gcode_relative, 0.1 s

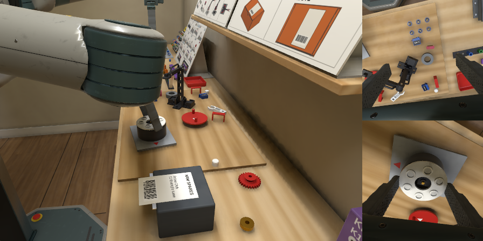R 500 -3 71, 27 9 -96, -35 94 -1, 90. L 516 312 261, 0 0 -100, 0 100 0, 128. Camera 522 -689 433, 9 88 -47, 99 -10 0

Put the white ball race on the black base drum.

T1 G91 G1 X0.0 Y0.0 Z0.0 A0.0 B0.0 C0.0 S81.6
